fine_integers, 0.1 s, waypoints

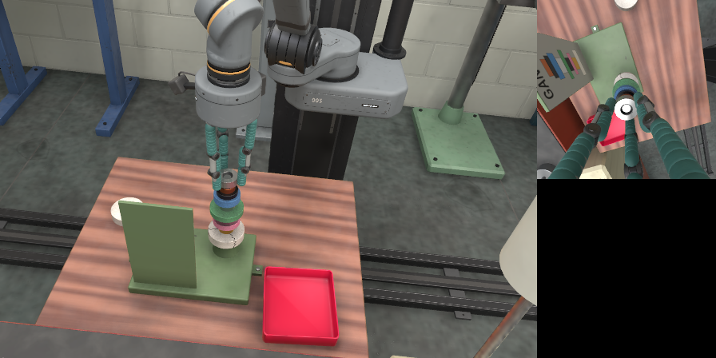R 527 -194 944, 0 1 -100, -92 -39 0, 36. Base. Camera 1136 -118 1499, -74 0 -67, -7 99 8
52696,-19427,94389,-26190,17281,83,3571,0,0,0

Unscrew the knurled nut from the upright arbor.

52694,-19429,94785,-26071,17465,72,2605,-3,11,1
